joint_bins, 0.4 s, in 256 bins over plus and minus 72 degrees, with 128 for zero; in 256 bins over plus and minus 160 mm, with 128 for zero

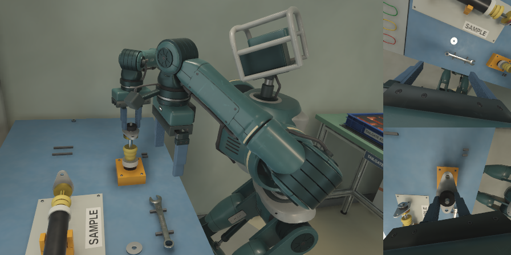R joints 115 19 -92 86 -66 98 -46, 447 -39 193, 0 1 -100, -91 -42 0, 35. L joints 142 60 -104 102 -57 114 -119, 359 307 285, 1 -1 -100, 26 -96 1, 110. Torso joints 250. Base. Camera 421 854 603, -17 -89 -41, -98 14 10

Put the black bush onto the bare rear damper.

127 128 128 129 127 127 128 0 128 128 128 128 128 128 128 255 128 128 128 128
